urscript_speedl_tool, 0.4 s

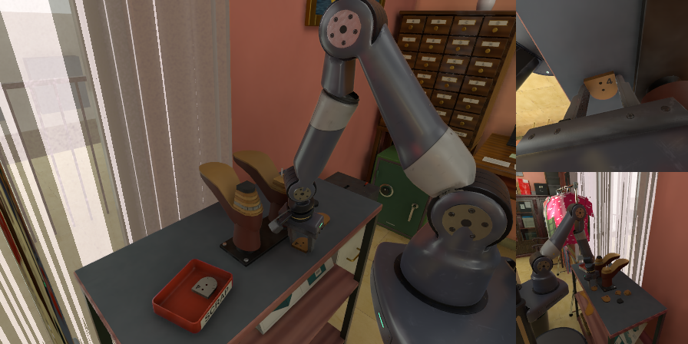R 138 555 655, 14 97 20, -81 0 59, 46. Camera 570, 1 45 89, 100 -3 0

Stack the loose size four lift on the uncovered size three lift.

speedl(in_tool([-0.005, 0.001, -0.020, 0.00, 0.00, 0.00]), a=5)
rq_move(171)
